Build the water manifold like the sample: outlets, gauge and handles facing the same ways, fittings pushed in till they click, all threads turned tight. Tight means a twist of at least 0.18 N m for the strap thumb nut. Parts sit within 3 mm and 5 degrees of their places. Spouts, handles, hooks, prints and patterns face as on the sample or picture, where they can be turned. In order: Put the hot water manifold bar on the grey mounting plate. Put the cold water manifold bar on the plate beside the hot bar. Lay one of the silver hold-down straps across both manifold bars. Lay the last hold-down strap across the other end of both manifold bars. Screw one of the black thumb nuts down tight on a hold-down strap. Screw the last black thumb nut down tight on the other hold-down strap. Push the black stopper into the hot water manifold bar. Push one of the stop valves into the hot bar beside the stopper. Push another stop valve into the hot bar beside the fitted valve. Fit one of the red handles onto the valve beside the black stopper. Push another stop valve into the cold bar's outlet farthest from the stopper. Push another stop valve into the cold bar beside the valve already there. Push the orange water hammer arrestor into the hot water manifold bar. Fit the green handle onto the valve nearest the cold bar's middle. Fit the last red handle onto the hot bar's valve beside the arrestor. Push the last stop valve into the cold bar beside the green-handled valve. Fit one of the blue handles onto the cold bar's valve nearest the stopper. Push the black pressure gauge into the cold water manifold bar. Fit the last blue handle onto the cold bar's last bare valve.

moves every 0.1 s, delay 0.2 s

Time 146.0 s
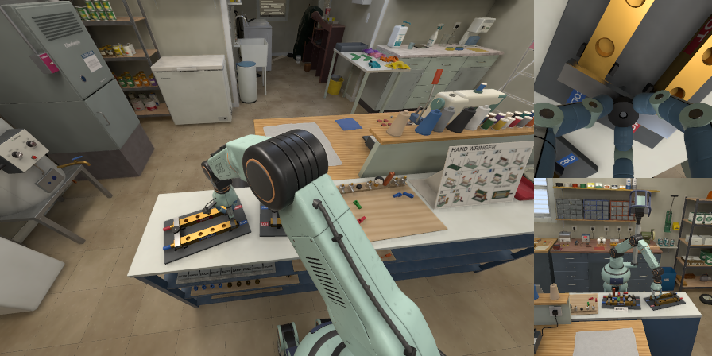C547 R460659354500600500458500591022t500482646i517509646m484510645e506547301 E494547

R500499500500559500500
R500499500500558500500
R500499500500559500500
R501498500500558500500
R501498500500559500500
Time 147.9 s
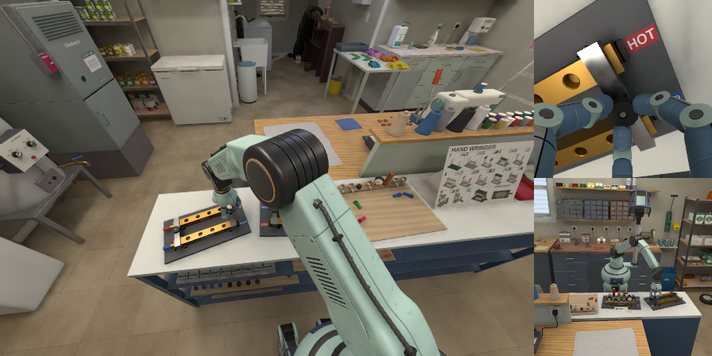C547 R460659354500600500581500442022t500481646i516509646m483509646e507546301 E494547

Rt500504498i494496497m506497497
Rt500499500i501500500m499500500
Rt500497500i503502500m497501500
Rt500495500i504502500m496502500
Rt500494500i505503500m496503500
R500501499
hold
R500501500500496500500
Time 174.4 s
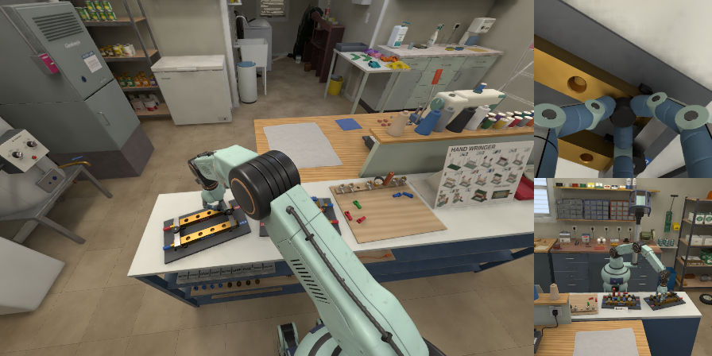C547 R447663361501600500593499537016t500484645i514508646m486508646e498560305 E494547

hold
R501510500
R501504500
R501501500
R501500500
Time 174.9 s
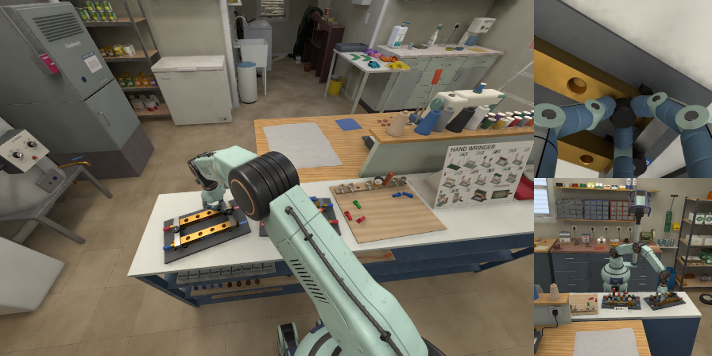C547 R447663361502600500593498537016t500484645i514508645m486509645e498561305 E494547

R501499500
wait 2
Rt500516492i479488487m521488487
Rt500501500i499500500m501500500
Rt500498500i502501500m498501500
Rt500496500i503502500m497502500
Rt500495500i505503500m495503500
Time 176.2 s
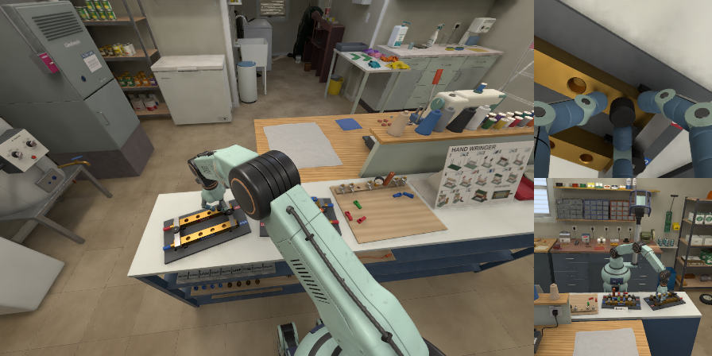C547 R448663361502600500593498537030t500475646i521512646m483509645e499560304 E494547

R502494499m490507502
R502482499m489507502
R505470500500500500500m491507502
R509461502m501500500
R522463505m505497500
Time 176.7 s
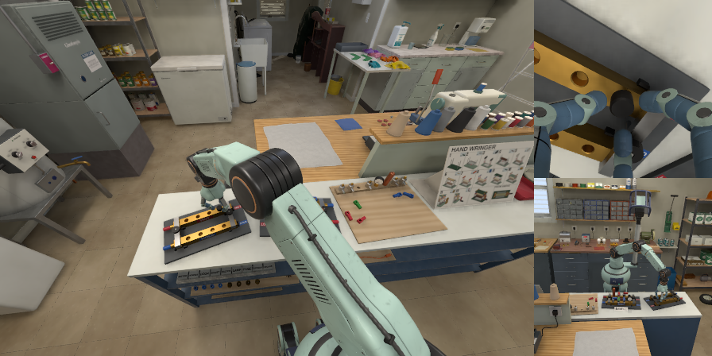C547 R448657361502600500593498537038t500475647i521513646m474515647e499558304 E494547

R539470508500499500500
R552482510500498500500
R558493512500497500500m502499500
R558501513499497499500
R559503513499497499500
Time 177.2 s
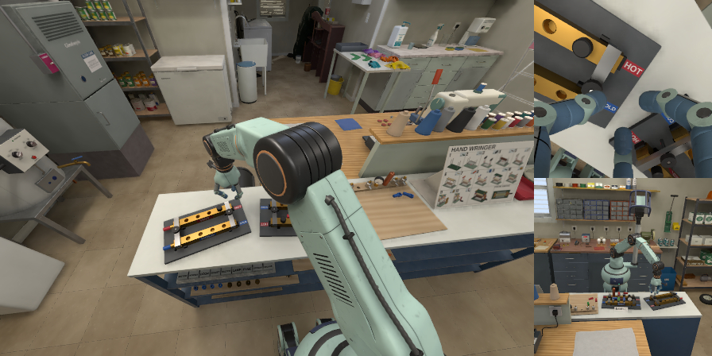C547 R464643364501600500592499539035t500475647i521513646m477513647e511544301 E494547

R559504513500497500500
R559503512500497500500
R559503512500497500500
R560503513500496500500
R560503513500496499500
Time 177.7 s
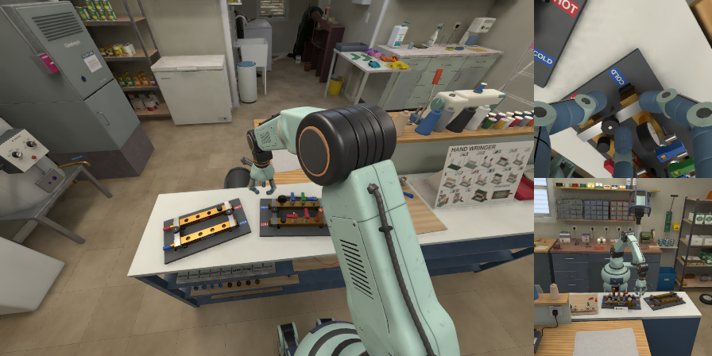C547 R499644371501600500590499544034t500475647i521513646m478513647e526537303 E494547

R560503512500497499500
R559503512501497500500
R559503513501496500500
R559503513500496499500
R558504512500496499500
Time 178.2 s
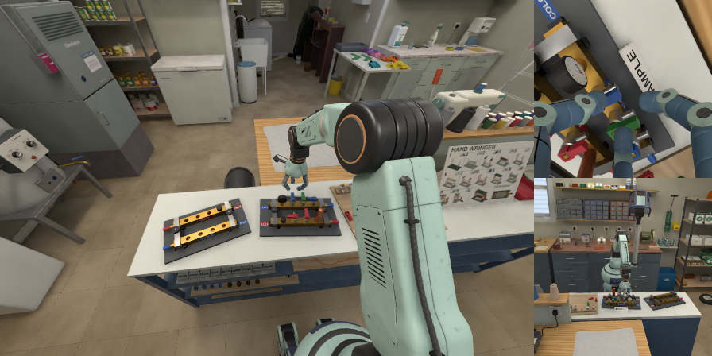C547 R532646378500600500586500550034t500475647i521513646m478513647e541536305 E494547

R559504512500497500500
R559503513500497500500
R560503513500497499500
R559504512500497499500
R559504512500497500500
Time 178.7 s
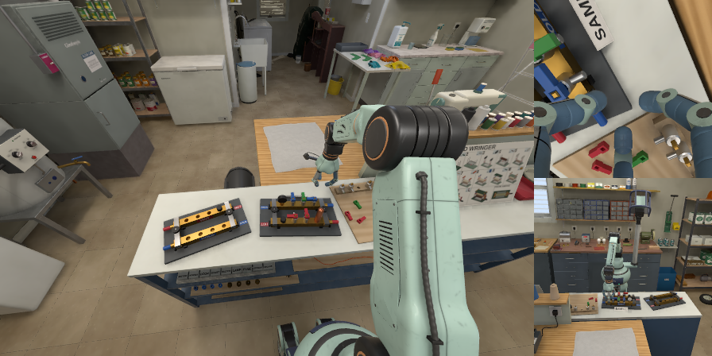C547 R564648385500600500583500556034t500475647i521513646m478513647e555540310 E494547

R559503512500497500500
R555503512
R548503510501498499500
R536507507
R523514505
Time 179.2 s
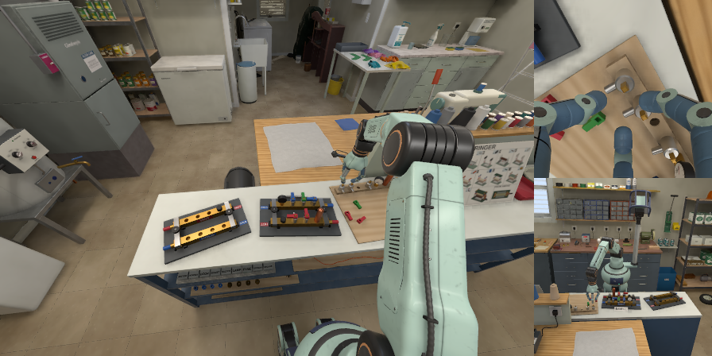C547 R595649391500600500580500560034t500475647i521513646m478513647e570550315 E494547

R511515503500499500500
R504508501
hold
hold
R499500500
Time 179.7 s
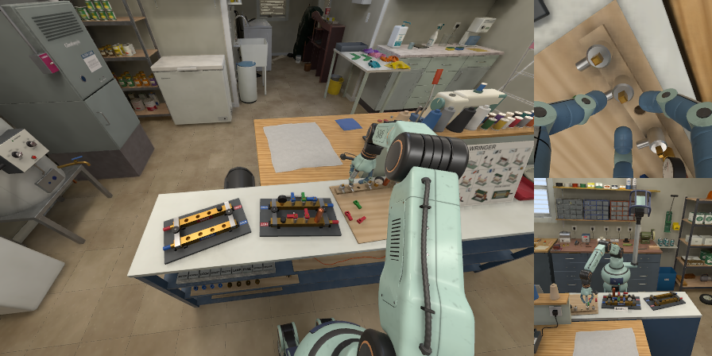C547 R605654393500600500579500562034t500475647i521513646m478513647e577558318 E494547

hold
hold
hold
R499500500
hold
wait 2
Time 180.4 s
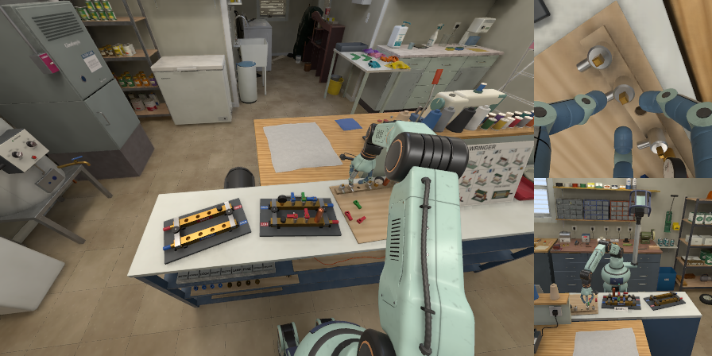C547 R604654393500600500579500562034t500475647i521513646m478513647e577558318 E494547

R500507501
R500515502
R500521501499500500500
R500521500
R500517500
R500509500
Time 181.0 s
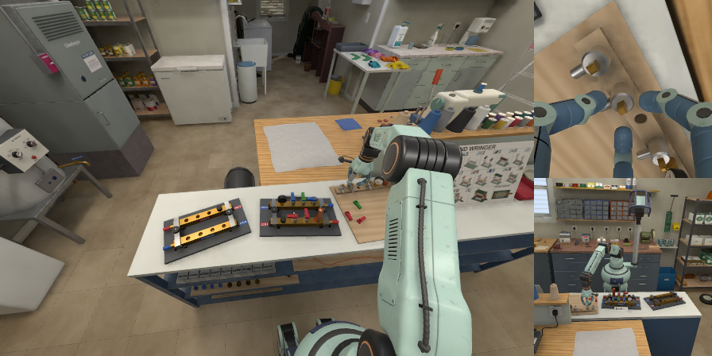C547 R604660393500600500579500562034t500475647i521513646m478513647e577561319 E494547

R500505500
hold
hold
hold
hold
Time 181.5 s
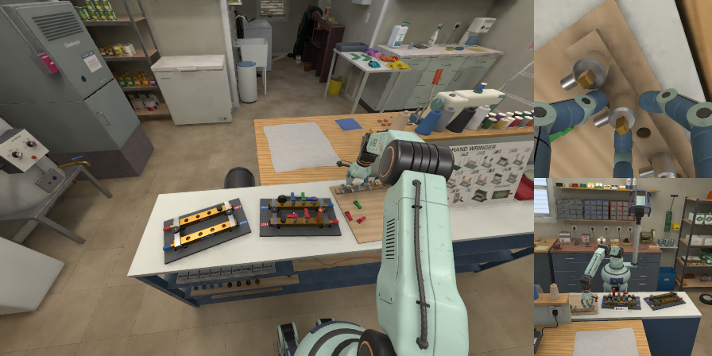C547 R604665393500600499579500562034t500475647i521513646m478513647e577564320 E494547

Rt500506500i496497501m506496500
Rt500505499i497498499m505497498
Rt500514494i483490492m518489491
Rt500505500i495497500m505497500
Rt500500501i500500501m500500501
Rt500513494i485491491m516491491
Rt500525484i470482476m530482476
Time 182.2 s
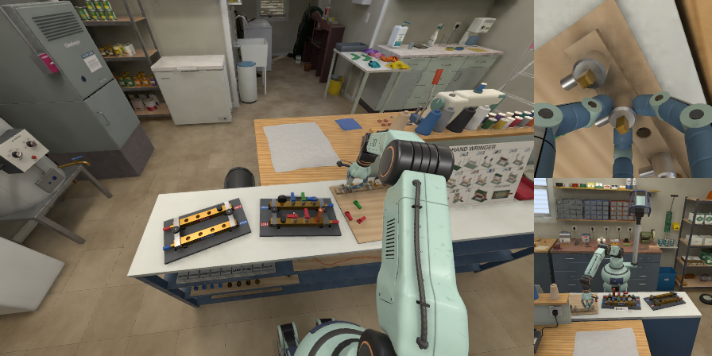C547 R604665393500600499579500562021t500481646i516509646m484509646e577564320 E494547

Rt500531479i464479468m536479467
R500497500t500529480i465480470m534480469
R500487500
R499475500t500528481i466479470
R494463499
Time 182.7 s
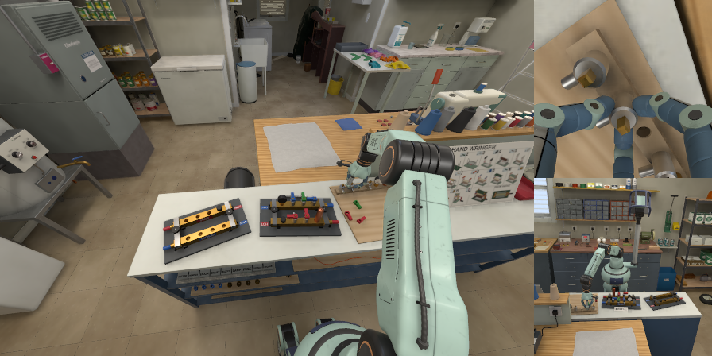C547 R604664393500600499579500562017t500484645i515509645m486509645e577564320 E494547

R486458497
R469463493500499500500
R453473489500498500500
R443485487500498500500
R439493487500498500500
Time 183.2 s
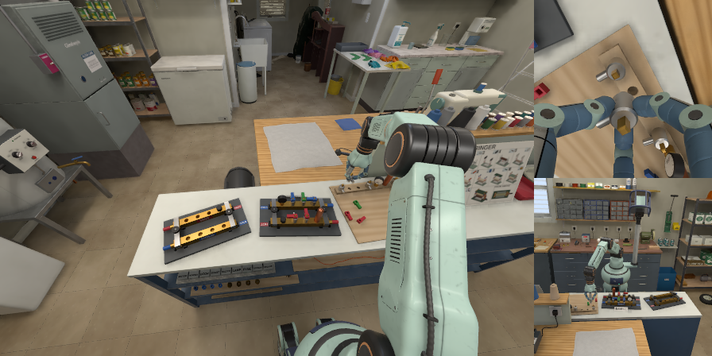C547 R597647392500600500578500562017t500484645i515509645m486509645e572551315 E494547

R439497487499498500500
R440498487499498501500
R439499486500497501500
R440498486500497501500
R438497486500497500500
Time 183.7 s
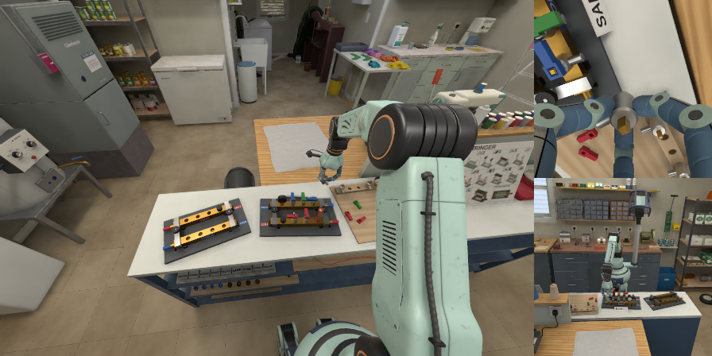C547 R561643384500600500576500566017t500484645i515509645m486509644e556539309 E494547

R438498487500497500500
R439498487500497501500
R440498486499497501500
R440498486499497501500
R440498487500497501500
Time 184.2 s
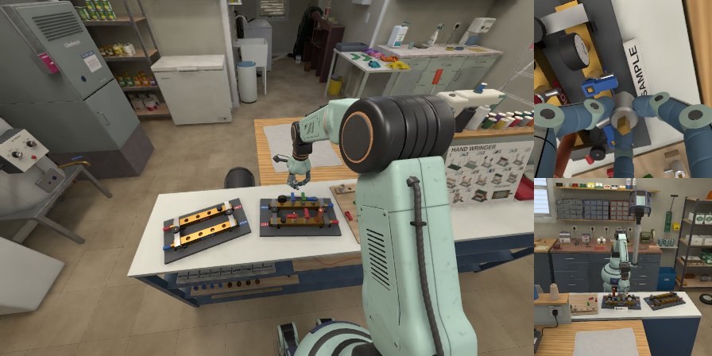C547 R528642376501600500572499570017t500484645i515509645m487509644e542534304 E494547

R440498487500497501500
R439498487
R438499486500498500500
R440499486500497500500
R439498487500497501500
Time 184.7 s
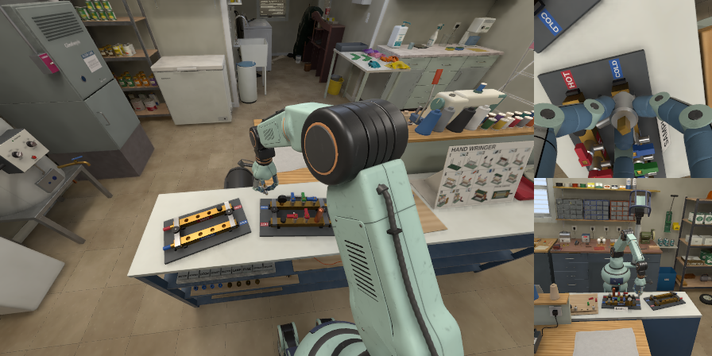C547 R494641369500600500568500573017t500484645i515509645m487509644e528535301 E494547

R439498487500497501500
R440498487500497501500
R439499486
R440503486500498501500
R443508487500498500500
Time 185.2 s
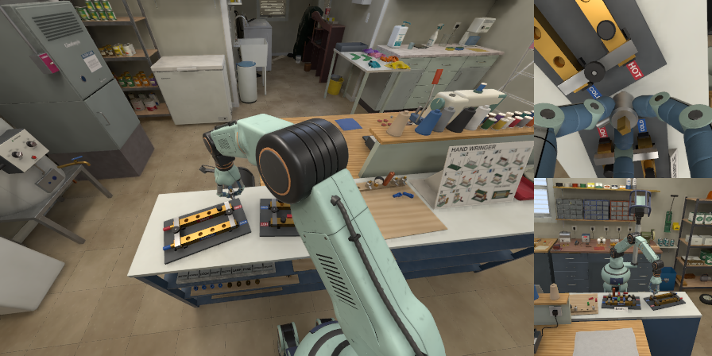C547 R461640362500600500564500577017t500484645i515509645m487509644e512542300 E494547

R456520490500498500500
R471531494
R485533497
R495527499
R499515500
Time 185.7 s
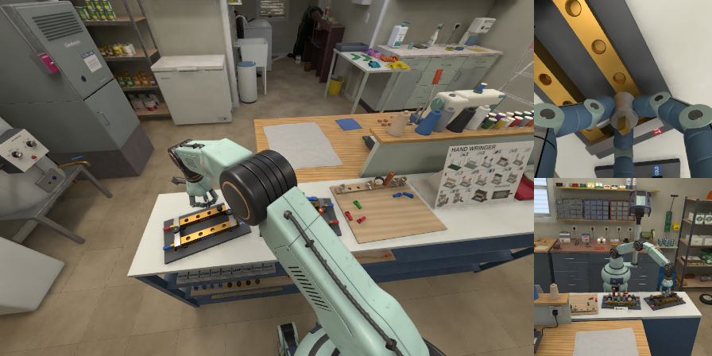C547 R437650357501600500562500578017t500484645i515509645m487509644e496556300 E494547

hold
hold
hold
hold
Rt500527482i466479469m533479470
R501500499500501501500
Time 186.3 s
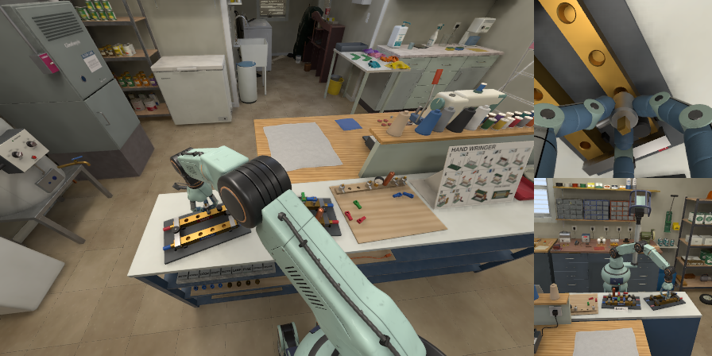C547 R437655357500600500562500578017t500484645i515509645m487509644e494560301 E494547

R501501497501503501500
R501502497501503501500
R500504498
R500506499
R500508500
R500509500
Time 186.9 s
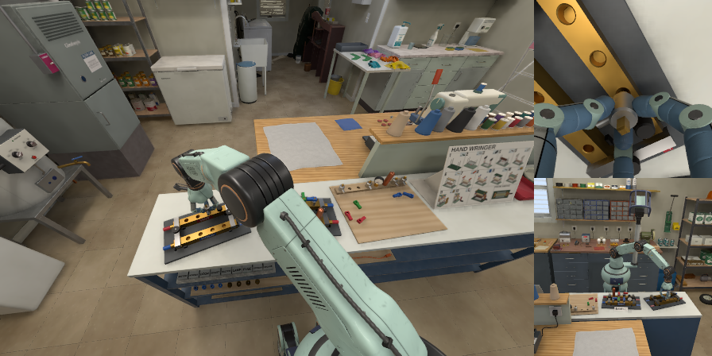C547 R437657356499600501565500576017t500483645i515509644m486508644e495559300 E494547

R500509500
R500508500
R500508500
R500510500
R500514500
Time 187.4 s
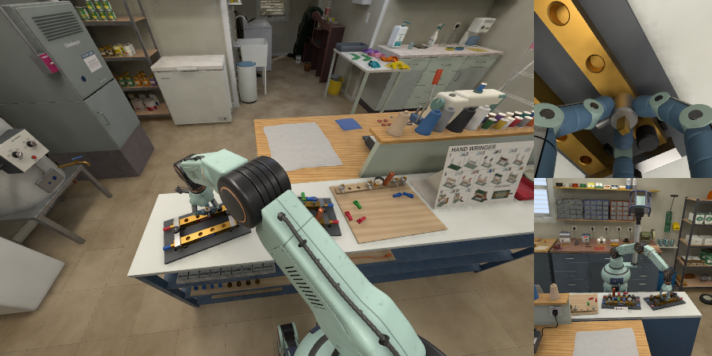C547 R437661356499600501565500576017t500483645i515509644m486508644e494561301 E494547

R500515500t500528482i466480471m533481471
hold
R500511499
R500505500
R500502500
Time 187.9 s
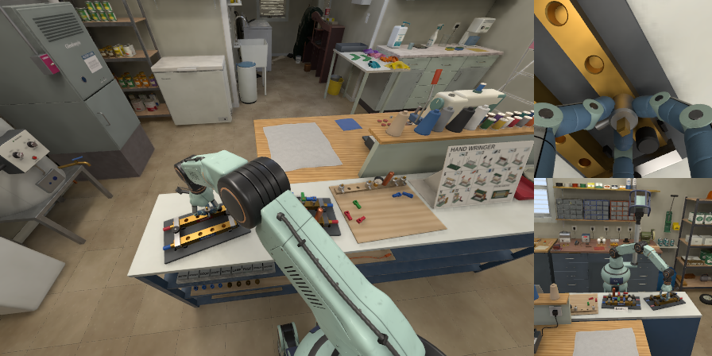C547 R436662356498600501565500576017t500483644i514509644m487508643e493562302 E494547

R500499500
R500498500
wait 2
Rt500515492i481488488m519489488
Rt500500499i499500500m501500500
Rt500498500i501501500m499501500
Rt500497500i502501500m498501500
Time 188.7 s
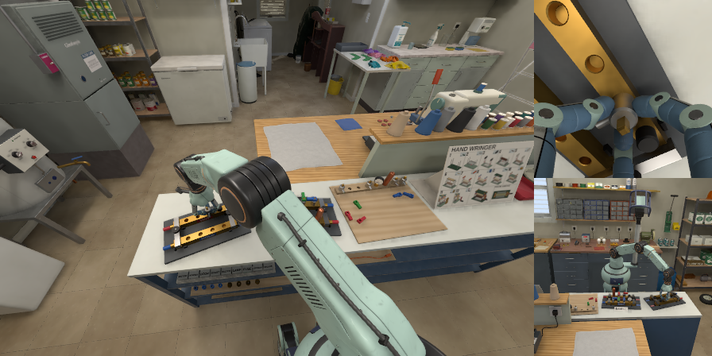C547 R437661356499600501565500576018t500483644i515509644m486508644e494561301 E494547

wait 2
Rt500501500
Rt500501500
R500494500
R501483500
R504471500
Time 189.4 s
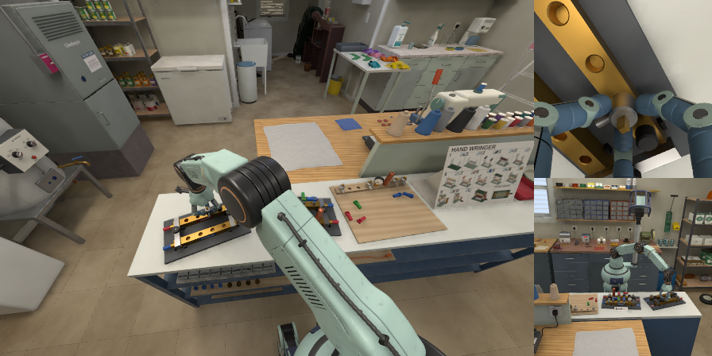C547 R437661356499600501565500576024t500480644i517511645m484510645e494561301 E494547

R509463502t500499500i501501500m498501500
R522464505t500497501i503502501m496502501
R539471509500501500500t500496502i504502502m496502502
R551482512500502500500t500496502m496502502
R558494514499502500500t500497501
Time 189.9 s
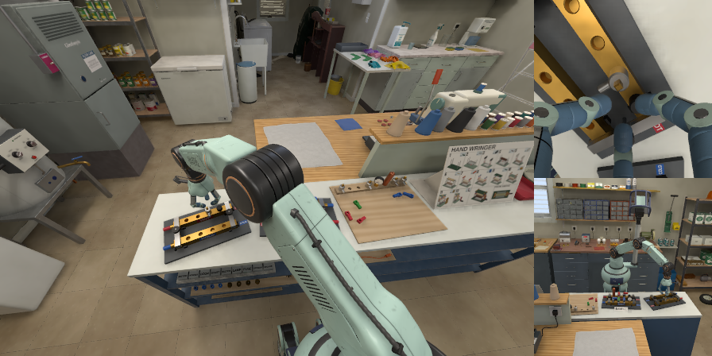C547 R442645357498600501564500576026t500479645i518511645m482510645e500551299 E494547

R559502514499502499500i501500500
R558504514500502499500
R559504514500502499500i501500500
R558504513500502499500
R559504514500503499500
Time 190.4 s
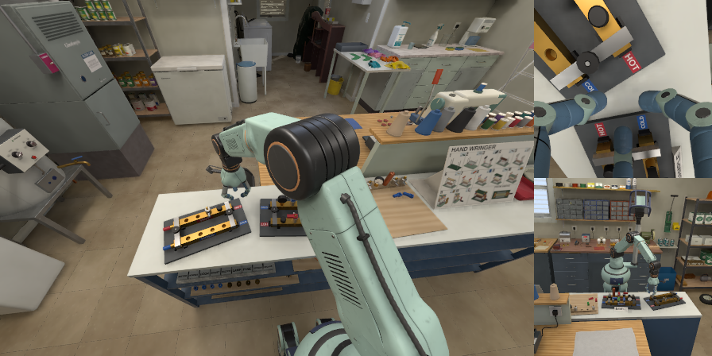C547 R472642364498600501567501574034t500475646i521512647m479512647e516539300 E494547

R558504514500503499500
R558504514500502499500
R559504514500502500500
R559504513500503500500
R560505514500503499500
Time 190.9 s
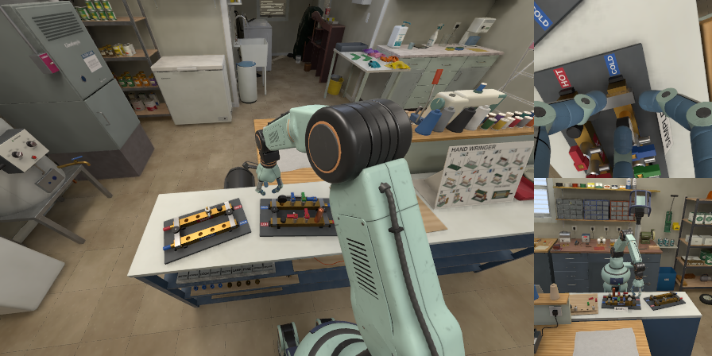C547 R501644370499600501570500571034t500475646i522512647m479512647e531535302 E494547

R559504514500503499500
R559504514
R559504514500502499500
R558504514500503499500
R559504514500503499500
